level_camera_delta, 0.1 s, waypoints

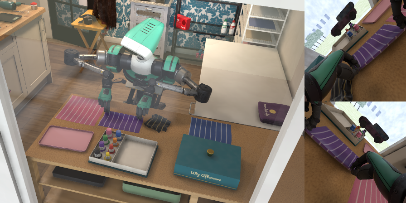R -205 1158 1468, -3 99 -16, -4 -16 -99, 0, tips 16 42 125, 24 53 126, 6 51 126, -10 43 56, -22 42 51. L 5 1159 1420, -3 99 -15, 38 15 91, 0, tips 16 -42 122, 23 -55 125, 6 -54 124, -10 -43 56, -22 -41 51. Base. Camera 1993, 4 59 81, 100 -7 0

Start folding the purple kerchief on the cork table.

R504512516499500500501t501521491i497490496m499490495r500500500l500500500 L503512516501500499501t501487495i498509496m500507497r500500500l501501501 B500500500
